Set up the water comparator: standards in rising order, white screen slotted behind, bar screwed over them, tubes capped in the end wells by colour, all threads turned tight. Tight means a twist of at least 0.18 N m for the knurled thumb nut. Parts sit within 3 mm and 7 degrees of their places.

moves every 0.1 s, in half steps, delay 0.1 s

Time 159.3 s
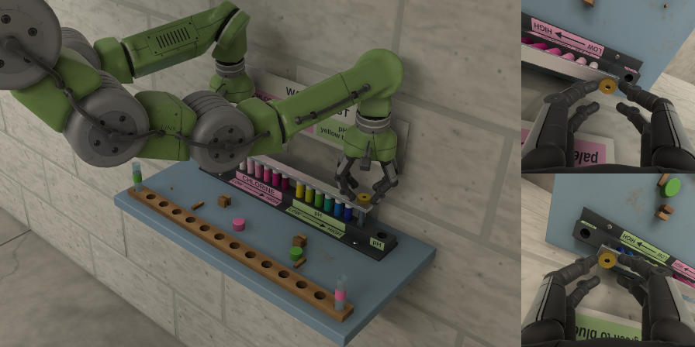C532 R551666497500599512400500501027t519478647i518522647m482521646r482479646e485607449 L487666552502599511402500518028t519522646i518478646m482479647r482521646e417607511

R482498495500382500500e514466507 L481498497495388498500
R483498490499382498500e510468509 L481500495489388496500e505488507
R484498487498380494500 L482500493488388492500e493508514
R486498487496382491500 L481500491489394490500
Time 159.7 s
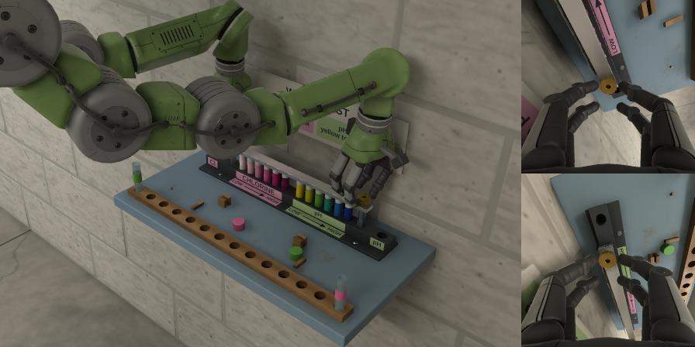C532 R548666495492599507433500425027t519478647i518522647m482521646r482479646e486602450 L484666552496600505419500442028t519522646i518478646m482478647r482521646e417606513

R487498484494382487500 L486500493492432492500
R491498484497390484500 L492498497
R493500488499428487500 L497496497499496498500
hold
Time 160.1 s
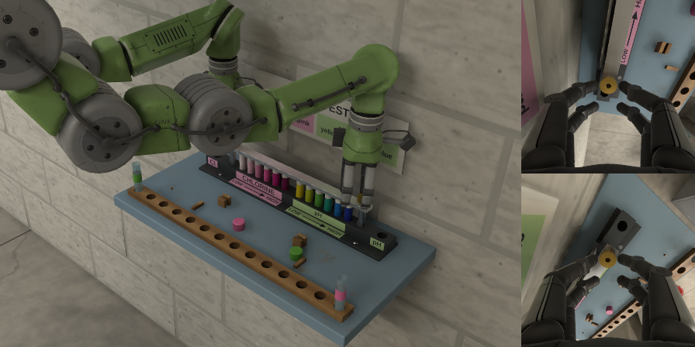C532 R546666492499600501507501400027t519478647i518522647m482521646r482479646e481604449 L483666551500600500448500414028t519522646i518478646m482478647r482522646e415609513

L497498499
R497498499498500501500
hold
hold
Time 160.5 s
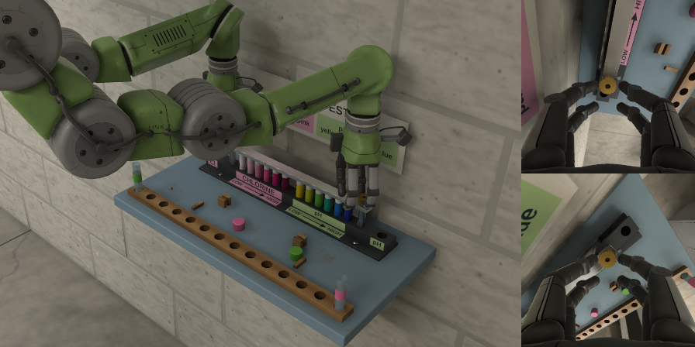C532 R547666492500600500512500401027t519478647i518522647m482521646r482479646e481604449 L483666551500600500449500414028t519522646i518478646m482478647r482522646e415609513

R496498500
hold
hold
L497500499
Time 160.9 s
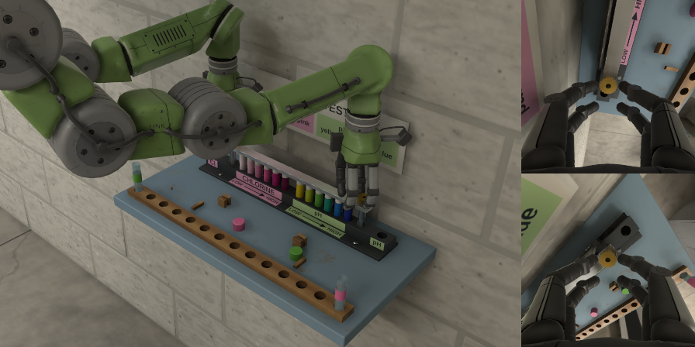C532 R546666492500600500512500401027t519478647i518522647m482521646r482479646e481604449 L483666551500600500449500414028t519522646i518478646m482478647r482522646e415609513

hold
hold
hold
R497498499t500505500i500495500m500496500r500504500 Lt500495500i500505500m500505500r500496500
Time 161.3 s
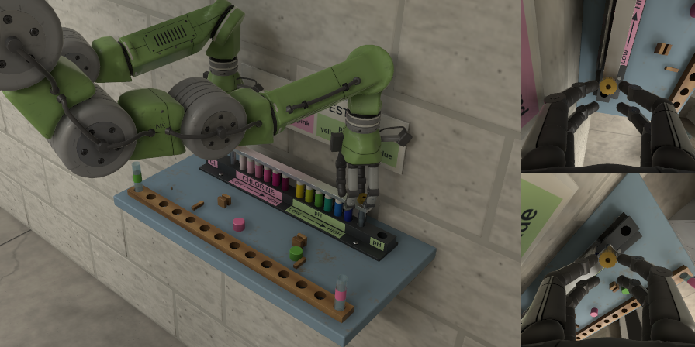C532 R546667492500600500512500401027t519478647i518522647m482521646r482479646e481604449 L483667551500600500448500414028t519522646i518478646m482478647r482522646e415608513

R497500499 L495500498
Rt500506500i500495500m500496500 Lt500495500m500505500r500496500
Rt499500500i500499500m500496501r500504501 L497500499t499500500i500499500m500505500r500496500
Rt500500499m500496500r500504500 Lt500501500m500504500r500496500
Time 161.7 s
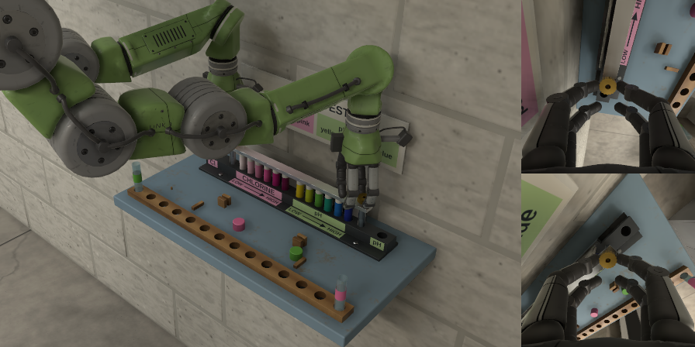C532 R547667492500600500512500401021t519482647i518519647m482517647r482483646e482604449 L483667550500600500449500414021t518518647i518481647m482484647r482517646e415609513

R497500499500508500500i500500499m500496500r500504500 L498500501500508500500t500499500i500501500m500501500r500498500
R499498507500548500500t500510497i500488496m500490496r500509496 L502498504500546500500t500491497i500513496m500510496r500491496
R499496513500592500500t500518494i500477491m500481491r500519491 L506496508500588500500t500483493i500524490m500520490r500481491
R501496517499616498500t500523490i500470485m500475486r500524486 L508496509500612500500t500479490i500530485m500526485r500475486
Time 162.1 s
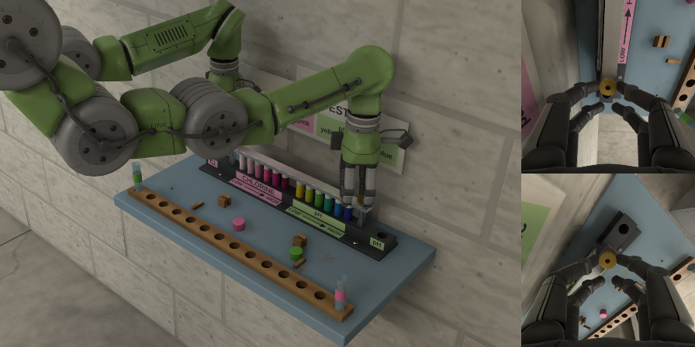C532 R547667493499600500479500402018t518483647i518517646m482507643r482493643e482604450 L484667551500600500424500435019t518517646i518482646m482494643r482508643e416607514

R504496515499620498500m500482490r500518490 L512496508500614500500m500518490r500482491
R507496512502622499500t500522490i500470485 L512496503500616500500t500480491i500530486m500517491r500483491
R511496510502622499500 L513496499499616498500t500479491i500529486
R513496505500622500500 L514496496499616498500
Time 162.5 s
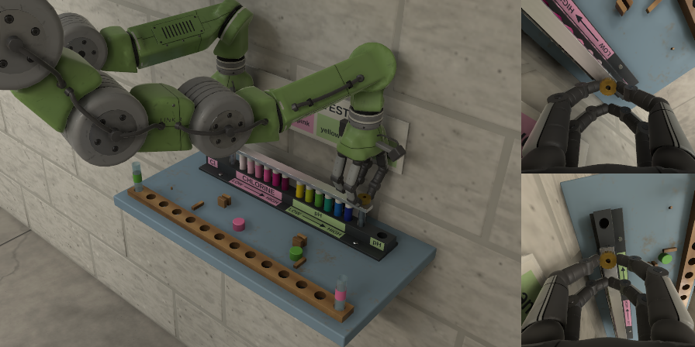C532 R549667496500600500412500452017t518484646i518517646m482505642r482495642e485604452 L487667553499600500401499511018t519516646i518483646m482495642r482506642e419601515

R514496503500622500500 L512496493499616498500
R513496499500622500500 L510496489502616499500
R513496494499622498500 L509496485502616499500
R511496491500622500500 L505496482500616500500
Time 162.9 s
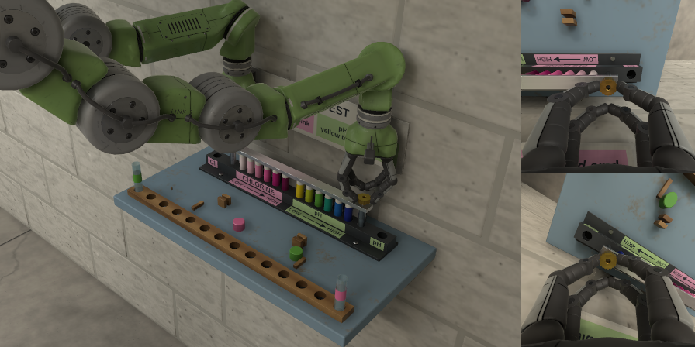C532 R553667496500600500407500537017t518484647i518517646m482505642r482495642e488603454 L491667551500600500442499581018t519516646i518483646m482495642r482506642e422598515

R510496489500620500500 L501496482500614500500
R507496486500622500500 L498496481500614500500
R504496483500620500500 L494496481500616500500
R501496482500622500500 L489496481500616500500
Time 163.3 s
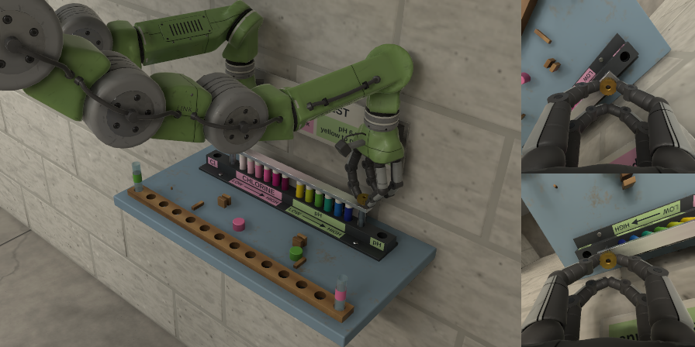C532 R555667494500600500468500595017t518484647i518517646m482505642r482495642e489604452 L491667547500600501520500598017t519516646i518483646m482495642r482506642e422598513

R497496482500622500500 L488496481500616500500
R492496482500622500500 L485496485498616501500
R488496483500620500500 L481496486498614501500
R485496485500620500500 L480496489500614500500
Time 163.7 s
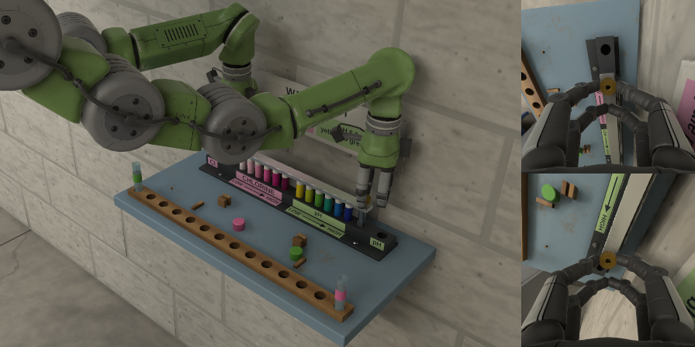C532 R555667490500600500551500586017t518484647i518517646m482505642r482495642e488607450 L489667545500600500586500551018t519516646i518483646m482495642r482506642e419601511

R484496487500622500500 L480496493500608500500
R481496491500622500500 L485496496500572500500
R480496493500614500500 L490496498
R486496497500572500500
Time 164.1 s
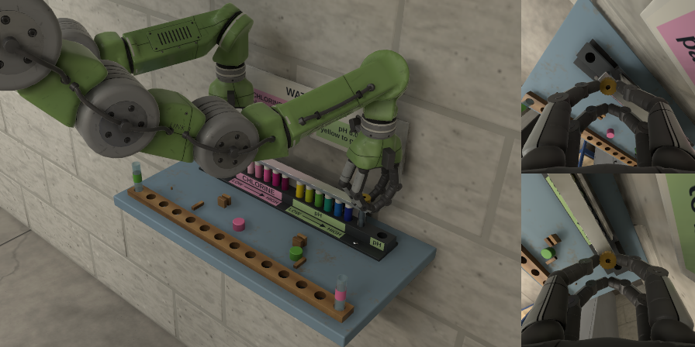C532 R552667488500600500598500518017t518484647i518517646m482505642r482495642e485612448 L487667544500600500600500501018t519516646i518483646m482495642r482506642e417603510

R493496499500528500500
hold
hold
R498496501497488499500t500517493i499477490m500487493r500513494 L497496499498488501500t500484493i501522491m500513493r500487494
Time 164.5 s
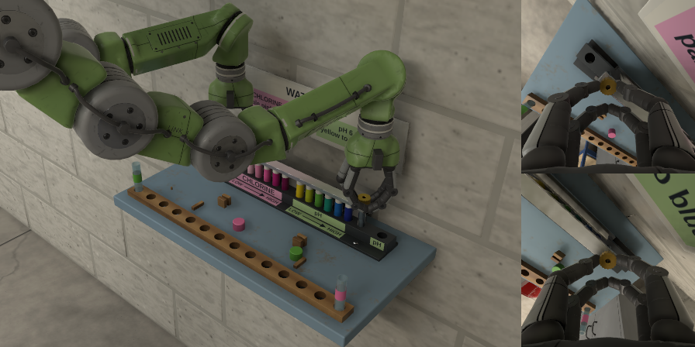C532 R551667488499600500600501505017t518484647i518517646m482505642r482495642e485612448 L487667544500600500600500501018t519516646i518483646m482495642r482506642e417603510

R500496500495470498500t500506498i500492497m500495498r500504498 L500496500496470500500t500494498i500508497m500505498r500495498
R506494504489436496500t500499500i500501500m500501500r500499500 L503496503490436498500t500501500i500499500m500499500r500501500
R509494507487404495500t500499500i500501500m500501500 L507494506487406495500t500501500i500499500m500499500
R508496509488386492500t500499500i500501500m500502500r500499500 L508496508489390494500t500501500i500498500m500498500r500501500
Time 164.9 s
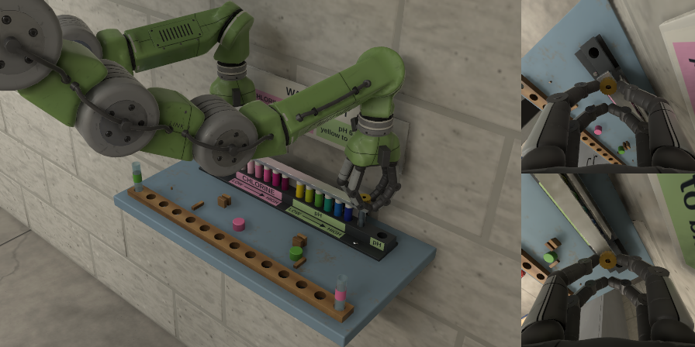C532 R553667488502600495593500536021t518481647i518518646m482506643r482493643e485611450 L488667544502600495595500532021t519518647i518481646m482494643r482507643e418602511

R507496510492382492500t500499500i500502500m500502500r500498500 L507498510491388493500t500502500i500498500m500498500r500502500
R505496511496382495500t500497499i500504500m500507501r500493501 L505496511496388495500t500503500i500497500m500497500r500503500
R504494514499380498500t500496499m500510502r500490502 L503494512499386498500r500503500
R499496513500382500500t500498499i500501500m500511503r500490503 L501496513500388500500i500499500m500492502r500507502
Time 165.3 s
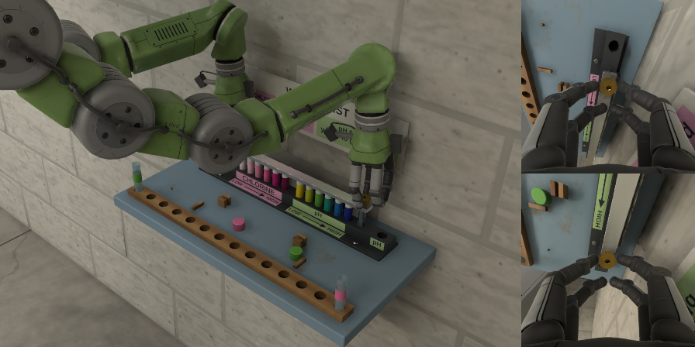C532 R555666492511599497524500597028t518478647i518522647m482513644r482487643e484611451 L491666547510599497533500594028t519522647i518478647m482491643r482510643e416606512

R497498514500382500500r500492503 L497498514500386500500m500490503r500508503
R493498514500382500500t500501500m500505502 L496498515500386500500m500490503r500509503
R490498513500382500500m500503501r500497501 L493498514499388498500m500493502
R486496513500382500500 L488498512499388498500r500504501
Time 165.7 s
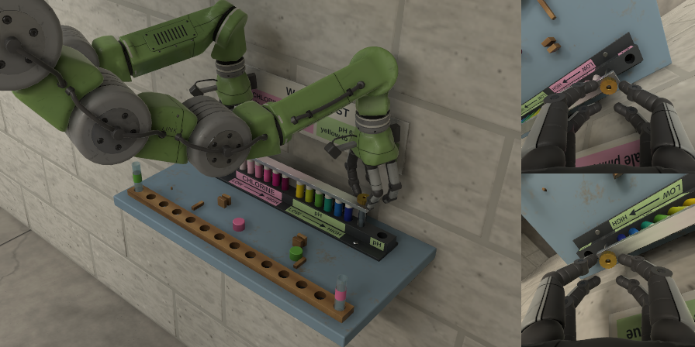C532 R555666495509599506443500582028t518478646i518522647m482521646r482479646e483611449 L491666550510599505455500589028t519522647i518478647m482481646r482519646e415607511

R482498510500380500500 L485498511500386500500
R483496507502382499500 L484498509500386500500r500502501
R482498503500382500500 L483498505500388500500m500499500
R482498499500382500500 L482498503500388500500
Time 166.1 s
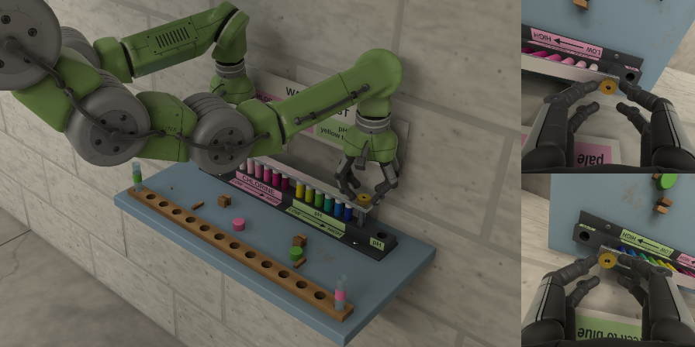C532 R552666497501599511401500511028t518478646i518522647m482521646r482479646e485609449 L488666552503599511404500528028t519522647i518478647m482479646r482522647e416607511

R481498497500382500500 L481498502500388500500
R482496495502382499500 L481500497495388498500
R483496490499382498500 L481498495489388496500
R484496487498382494500 L480500493488388492500
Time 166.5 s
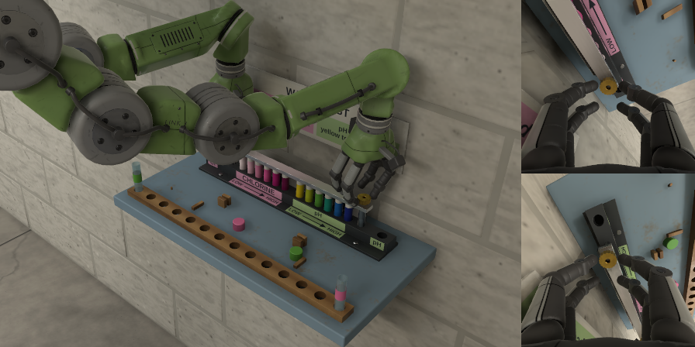C532 R548666495493599508426500433028t518478646i518522647m482521646r482479646e486605450 L485666552496600507413500450028t519522647i518478647m482478646r482522647e418605512

R484498487494380492500 L481500491489394490500
R487500484494380487500e484492503 L485500491492432492500e488514503
R490500482497390484500 L494496496496474495500
R494500487499430487500 L497496499
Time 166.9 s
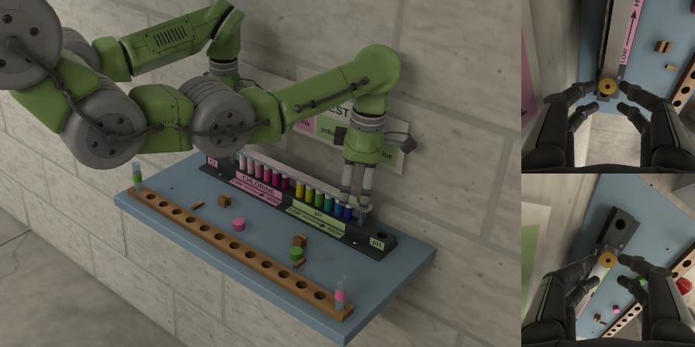C532 R547666492498600501500501400028t518478646i518522647m482521646r482479646e483604450 L483667551500600500449500414028t519522647i518478647m482478646r482522647e415608513

R496500495499472494500
hold
R498498501
hold
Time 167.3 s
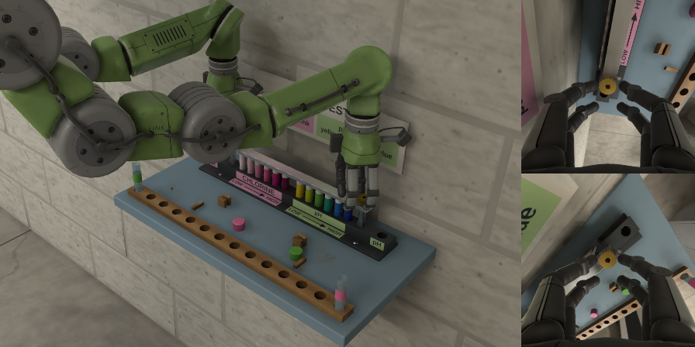C532 R547667492500600500512500401028t518478646i518522647m482521646r482479646e481605449 L483667550500600500448500414028t519522647i518478647m482478646r482522647e415608513

hold
Rt500504500i500495500m500495500r500504500 L496500500t500494500i500505500m500505500r500494500
R497498499
R497500499t500504500i500495500r500505500 Lt500494500i500505500r500494500
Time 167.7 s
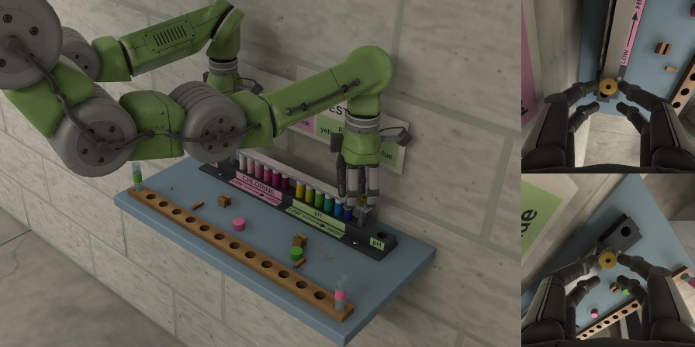C532 R547667492500600500512500401023t518480646i518519647m482518646r482481646e481605449 L483667551500600500448500414022t519519647i518481647m482481646r482518647e415608513

Rt500499500i500500499m500495500r500505500 Lt500499499i500501500m500505500r500495500
Rt500499500r500505500 Lt500497499i500503499m500501500r500498499
R496500502500508500500t500505499i500492498m500494498r500505498 L498500501500508500500t500489496i500514495m500511496r500488495
R497498508500548500500t500514495i500481493m500485493r500515493 L502498504500546500500t500482492i500524489m500520490r500479489
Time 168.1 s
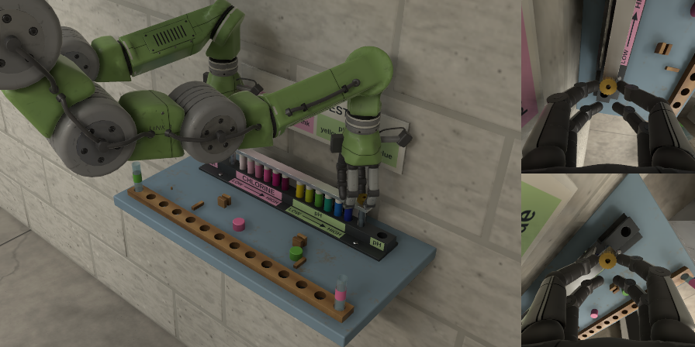C532 R547667492500600500510500400022t518480647i518519646m482513646r482487646e481605449 L483667551500600500447500415020t519517647i518482647m482486646r482512646e415608513

R497496514500592500500t500520491i500471487m500477487r500523487 L506498508500588500500t500477489i500530485m500525486r500475486
R501498517500616500500t500518492m500482490r500518490 L511498510500610500500t500479490m500518490r500483490
R505496517500620500500t500519491i500471486m500484491r500516491 L512496508500616500500t500479490r500483491
R508496514500620500500r500516492 L514496503500616500500
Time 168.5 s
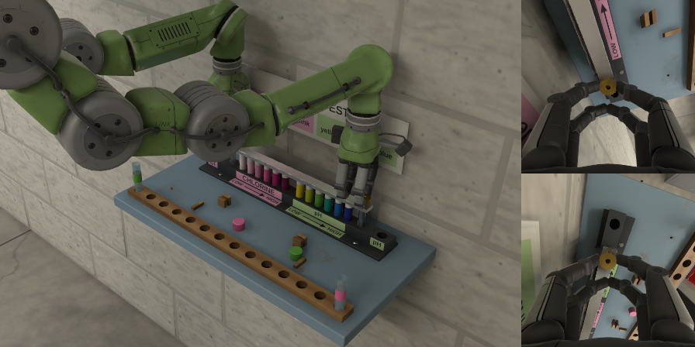C532 R548667495500600500441500420018t518483646i518517646m482505642r482495642e483605452 L486667553499600500405499470017t519516646i518483646m482494642r482504642e418603515

R511496510500622500500t500519492 L515496500499616498500
R514496507500622500500 L514496496499616498500
R515496504500622500500 L514496492501616497500
R515496500499622498500 L512496488502616499500
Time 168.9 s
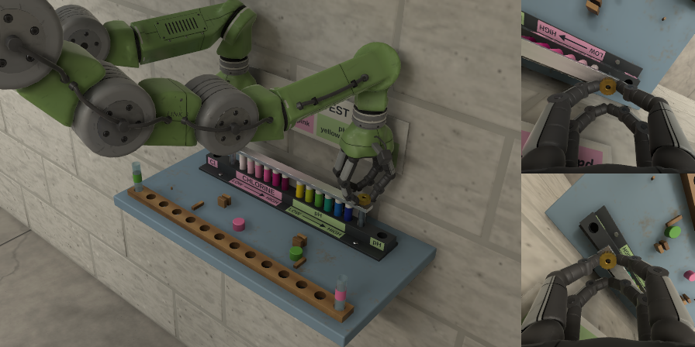C532 R550667497499600500401499483018t518483646i518517646m482505642r482495642e486604453 L489667552500600500409500542017t519516646i518483646m482494642r482504642e420599516

R515496496499622498500 L509496485500616500500
R513496490499620498500 L505496482500614500500
R512496488502620499500 L503496481500614500500
R509496485502622499500 L498496481500616500500
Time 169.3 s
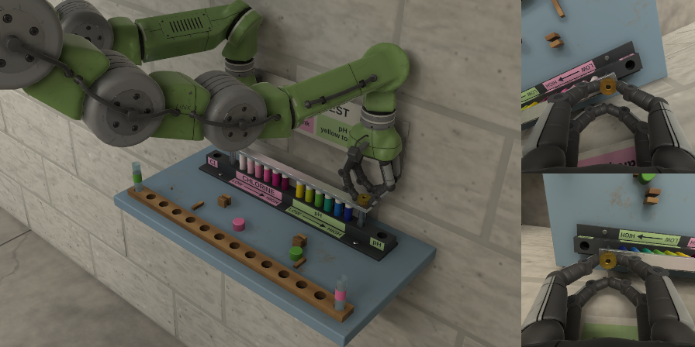C532 R554667496500600500431500572018t518483646i518517646m482505642r482495642e489603453 L491667549500600500479500598017t519516646i518483646m482494642r482504642e422596514

R505496482500622500500 L494496481500616500500
R501496482500622500500 L489496481500616500500
R498496481499622498500 L488496481500616500500
R494496481499622498500 L485498485500616500500
